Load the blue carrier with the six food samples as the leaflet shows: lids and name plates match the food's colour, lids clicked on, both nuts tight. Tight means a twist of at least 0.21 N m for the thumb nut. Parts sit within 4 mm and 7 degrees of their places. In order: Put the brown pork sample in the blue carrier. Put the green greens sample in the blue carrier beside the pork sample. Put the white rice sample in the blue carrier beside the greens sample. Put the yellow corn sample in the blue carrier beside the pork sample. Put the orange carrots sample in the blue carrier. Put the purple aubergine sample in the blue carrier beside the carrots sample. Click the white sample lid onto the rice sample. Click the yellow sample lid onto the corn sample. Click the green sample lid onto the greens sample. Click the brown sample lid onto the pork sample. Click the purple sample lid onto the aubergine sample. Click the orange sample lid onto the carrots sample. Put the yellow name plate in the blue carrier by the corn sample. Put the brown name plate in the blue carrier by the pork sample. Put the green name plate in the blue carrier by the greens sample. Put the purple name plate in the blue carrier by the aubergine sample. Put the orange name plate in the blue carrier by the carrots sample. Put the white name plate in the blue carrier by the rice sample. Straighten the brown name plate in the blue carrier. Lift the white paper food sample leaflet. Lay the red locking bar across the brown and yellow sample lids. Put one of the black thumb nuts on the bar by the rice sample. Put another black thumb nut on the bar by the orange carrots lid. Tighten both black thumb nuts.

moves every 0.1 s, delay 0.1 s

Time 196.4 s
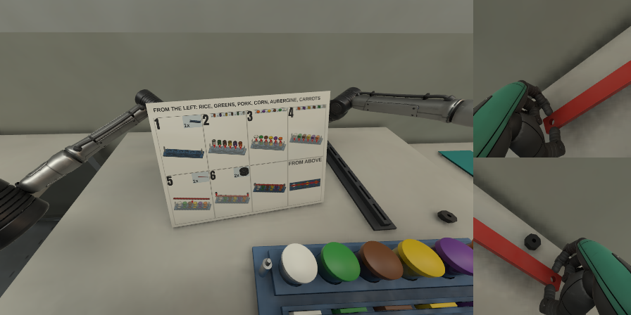C544 R571596380499600500496500600010t517529606i518563608m506544567r490540559l479540554e603525279 L447596374500600500505501400010t518471607i518437609m506456566r490460559l479460553e404559277 E498534

hold
R499492500 L500492500
R499480500m500501498r499501499l500501499 L500480500m500499499r499498499l500499499
R499466500 L500465500
R499455500 L500455500e499480507
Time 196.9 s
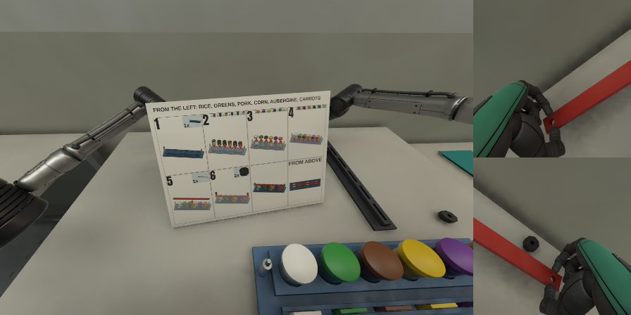C544 R571591380499600500496500600010t517529607i518563608m506544563r490541557l478541552e603523278 L447591374500600500505500400010t518471607i518437609m506456563r490458556l478459551e404557277 E498534

R499449500r500501499 L499450500
R499447500e499482496 L499448500e502487505
R500447499e497481496 L500447500e505478508
R501448498e497482496 L501448499
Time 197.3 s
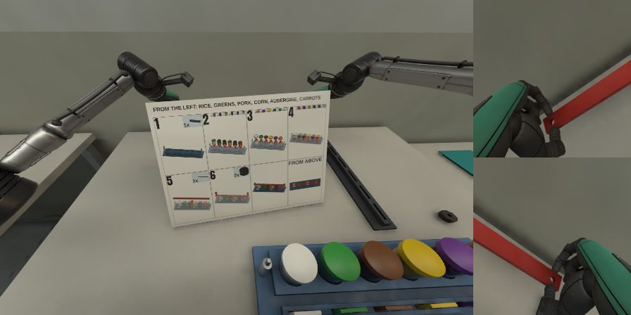C544 R571570380499600500496500600010t517529607i518563608m506545563r490542556l478542551e603516276 L447570374500600501505501400010t518471607i518437609m506455563r490458556l478459551e405548281 E498534

R502447498e496483497 L502446498
R503449497e495486498 L503449496
R505449495e496485496 L505448495
R508449492e497485496 L508450493
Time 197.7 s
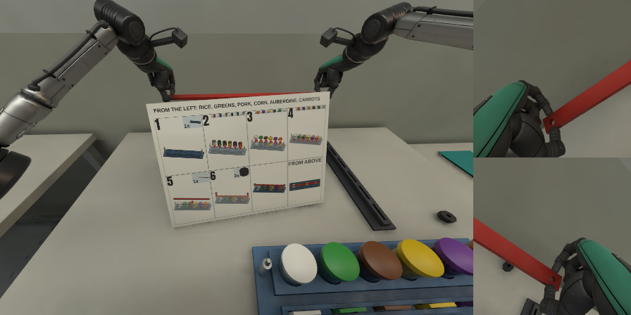C544 R571549379499600500496500600010t517529607i518563608m506545563r490542556l478542551e602509275 L447549373500600501505501400010t518471607i518437609m506455563r490458556l478459551e408538284 E498534

R514452487e502486490 L513453487
R521460479 L520460479
R524470476 L523469476
R521481479 L520480478
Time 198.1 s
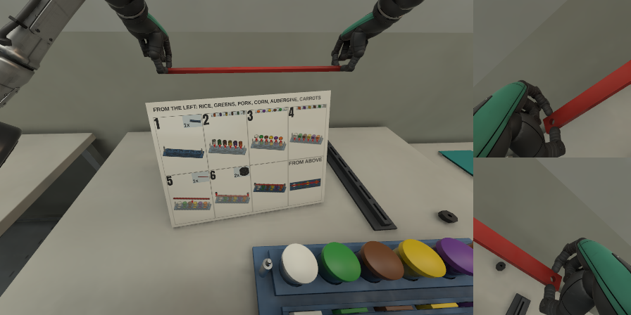C544 R578531372499600500496500600010t517529607i518563608m506545563r490542556l478542551e605505269 L454531366500600501505501400010t518471607i518437609m506455563r490458556l478459551e412530286 E498534

R514492486 L513492486
R506497494 L505498494t499497498i502509496r500499499
hold
hold
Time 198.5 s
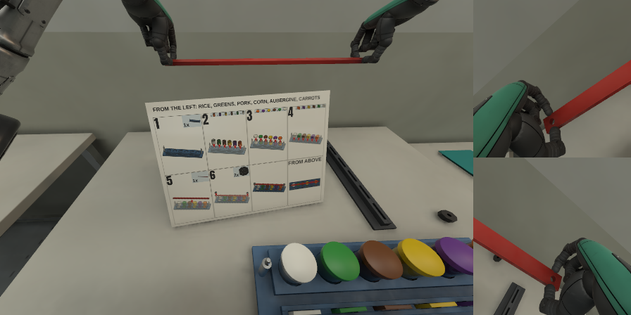C544 R583527367499600500495500600010t517529607i518563608m506545563r490542556l478542551e608506266 L459527362500600501505501400010t518471607i518437609m506455563r490458556l478459551e412529286 E498534

L500499500
hold
R501499498
hold
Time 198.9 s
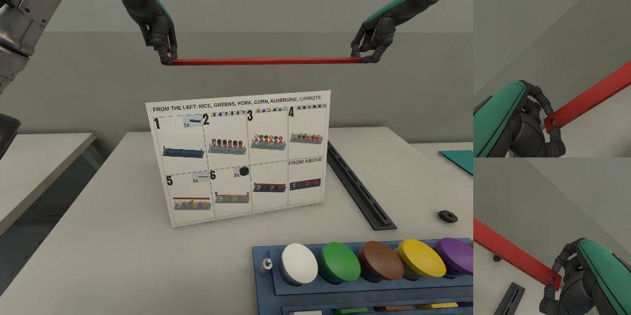C544 R583527367499600500496500600010t517529607i518563608m506545563r490542556l478542551e608506266 L459527362500600500505500400010t518471607i519437609m506455563r490457556l478459550e413529286 E498534

hold
hold
B498499500
B490496500
R501499499 B479492500
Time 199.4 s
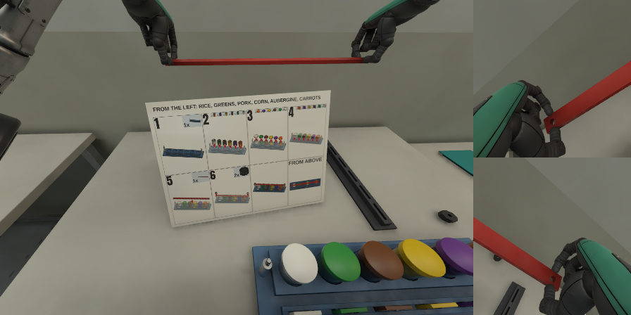C544 R583527367499600500495500600010t518529607i518563608m506545563r490542556l478542551e608506266 L459527362500600500505500400010t518471607i519437609m506455563r490457556l478459550e413529286 E498534

B468487500
B459483500
B452479500
B446477500
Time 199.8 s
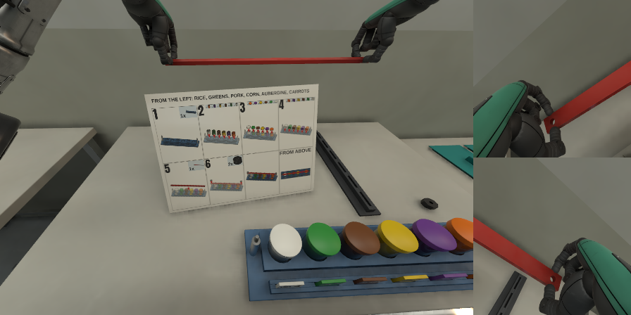C544 R583527367499600500495500600010t518529607i518563608m506545563r490542556l478542551e608506265 L459528362500600500505500400010t518471607i519437609m506455563r490457556l478459550e413529286 E498535

B442476501
B440476501
B442476500
B445477500
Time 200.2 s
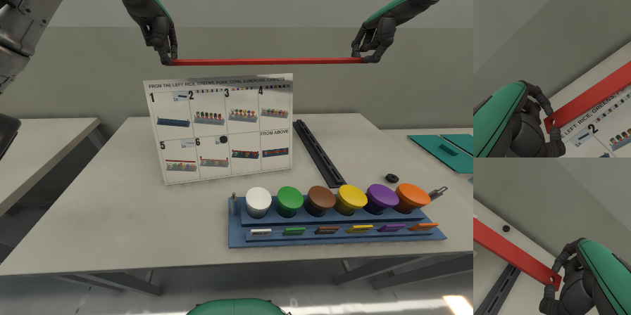C544 R583528367499600500495500600010t518529607i518563608m506545563r490542556l478542551e608506266 L459528362500600500505500400010t518471607i519437609m506455563r490457556l478459550e413529286 E498534

B450479500
B457482500
B467486500
B477490500
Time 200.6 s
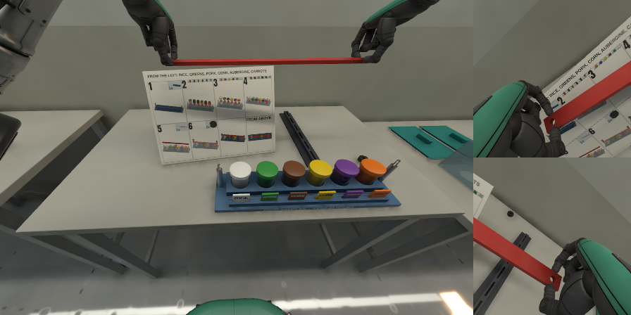C544 R583527367499600500495500600010t518529607i518563608m506545563r490542556l478542551e607506267 L459527362500600501505501400010t518472607i519437609m506455563r490457556l478459550e412529287 E498534

B488495500
hold
hold
Rt499503498i501491496r500501500
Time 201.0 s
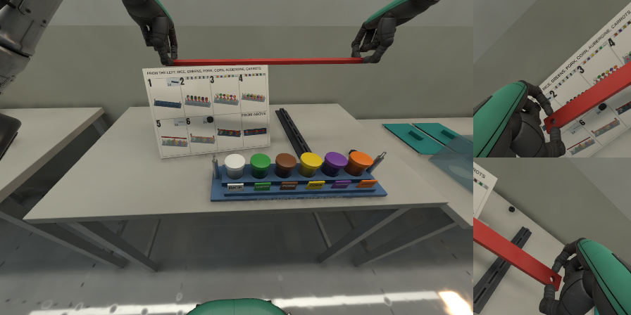C544 R583527367499600500496500600010t518529607i518563608m506545563r490542556l478542551e608506266 L459527362500600501505501400010t518472607i519437609m506455563r490457556l478459550e413529287 E498534

hold
hold
hold
hold
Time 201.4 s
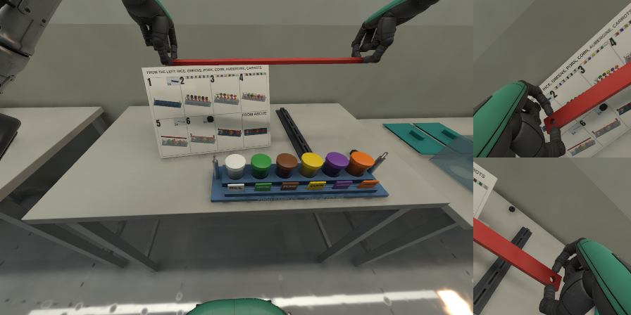C544 R583527367499600500495500600010t518529607i518563608m506545563r490543556l478542551e608506266 L459527362500600500505500400010t518472607i519437609m506455563r490457556l478459550e413529287 E498534

hold
hold
hold
R504509493 L504509493
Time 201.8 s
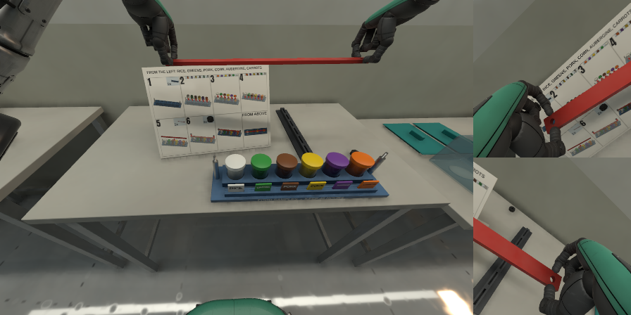C544 R583527367499600500495500600010t518529607i518563608m506545563r490543556l478542551e608506266 L459527362500600500505500400010t518472607i519437609m506455563r490457556l478459550e413529286 E498534

R509520487 L509520487
R515530480 L514531481
R519535475 L518535477
R521536471500501500500 L520536473
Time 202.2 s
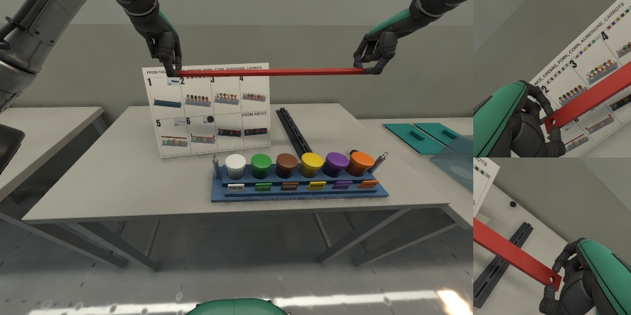C544 R586535363499600500495500600010t518529607i518563608m506545563r490543556l478542551e614510261 L462535357500600501505501400010t518472607i519437609m506455563r490457556l478459550e410534285 E498534

R522535469 L521534470500501500500
R523532467 L522532469
R525530466 L523531468
R526529465 L524529467e500513498
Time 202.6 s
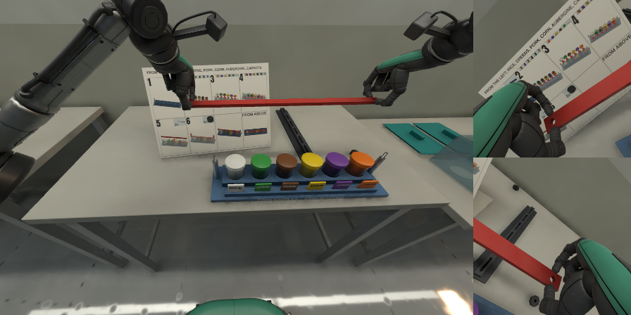C544 R595550350499600500496500600010t517529607i518563608m506545563r490543556l478542551e623522248 L471550346500600501504501400010t518472607i519437609m506455563r490457556l478459550e407544283 E498534

R526529465499501501500 L524529467
R524530467 L523530469499501500500
R521531472 L520531473
R514529481 L513529481
